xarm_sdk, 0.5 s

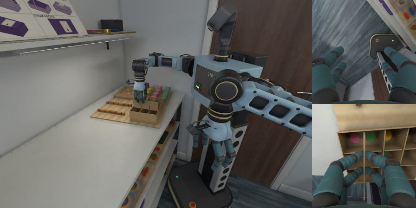R 406 -219 134, 0 -1 -100, -61 -79 1, 0, tips 19 -6 131, 19 7 131, -19 7 131, -19 -7 130. L 331 331 209, 0 0 -100, 0 -100 0, 76, tips 19 46 131, 19 -46 131, -19 -46 131, -19 46 131. Base. Camera 597 577 555, -30 -82 -48, -94 34 1
right.set_servo_cartesian([406.4, -219.3, 134.3, 179.3, -0.2, -37.8])
right.set_gripper_position(0)
right.move_thumb(18.6, -6.2, 130.9)
right.move_index(18.6, 7.5, 131.0)
right.move_middle(-18.6, 7.2, 130.6)
right.move_ring(-18.6, -6.7, 130.3)
left.set_servo_cartesian([331.2, 330.7, 208.6, 179.8, 0.2, -0.1])
left.set_gripper_position(582)
left.move_thumb(18.6, 46.4, 131.2)
left.move_index(18.6, -46.3, 131.0)
left.move_middle(-18.6, -46.1, 131.2)
left.move_ring(-18.6, 46.2, 131.5)
base.move(0.0, 0.0, 0.0)

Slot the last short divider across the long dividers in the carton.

right.set_servo_cartesian([407.5, -218.0, 109.6, 179.3, 0.0, -33.8])
right.move_thumb(18.6, 4.6, 125.2)
right.move_index(18.6, -9.4, 122.5)
right.move_middle(-18.6, -7.7, 122.5)
right.move_ring(-18.6, 7.2, 123.1)
left.set_servo_cartesian([331.5, 330.7, 208.6, 179.9, 0.1, -0.1])
left.set_gripper_position(579)
left.move_thumb(18.6, 46.2, 131.3)
left.move_index(18.6, -46.0, 131.1)
left.move_middle(-18.6, -46.8, 131.5)
left.move_ring(-18.6, 46.6, 131.5)
